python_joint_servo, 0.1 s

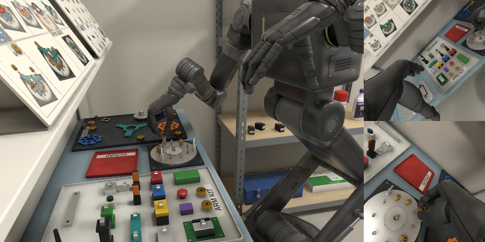R joints 17 23 -31 129 0 -102 47, 402 -165 804, 0 0 -100, 98 -22 0, 5, tips 15 36 124, 24 54 125, 6 57 126, -10 43 56, -22 42 51. L joints 63 89 -27 144 96 -78 33, 302 263 1053, -1 0 -100, -91 41 1, 96, tips 15 12 123, 21 -106 124, 4 -106 125, -13 -107 122, -28 -104 102. Torso joints 260. Base. Camera 648 648 1185, -34 -86 -38, -92 38 -4
right.servo_j([0.290, 0.405, -0.538, 2.253, -0.004, -1.772, 0.826])
right.gripper.move(0.005)
right.move_thumb(0.015, 0.036, 0.124)
right.move_index(0.024, 0.054, 0.125)
right.move_middle(0.006, 0.057, 0.126)
right.move_ring(-0.010, 0.043, 0.056)
right.move_little(-0.022, 0.042, 0.051)
left.servo_j([1.093, 1.558, -0.476, 2.508, 1.673, -1.354, 0.582])
left.gripper.move(0.096)
left.move_thumb(0.015, 0.012, 0.123)
left.move_index(0.021, -0.106, 0.124)
left.move_middle(0.004, -0.106, 0.125)
left.move_ring(-0.013, -0.107, 0.122)
left.move_little(-0.028, -0.104, 0.102)
torso.move(0.260)
base.move(0.000, 0.000, 0.000)

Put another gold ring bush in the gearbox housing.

right.servo_j([0.268, 0.410, -0.544, 2.235, -0.013, -1.735, 0.830])
right.gripper.move(0.000)
right.move_thumb(0.015, 0.043, 0.122)
right.move_index(0.024, 0.052, 0.124)
right.move_middle(0.006, 0.051, 0.123)
right.move_ring(-0.010, 0.043, 0.055)
right.move_little(-0.021, 0.041, 0.052)
left.servo_j([1.092, 1.560, -0.477, 2.508, 1.673, -1.352, 0.581])
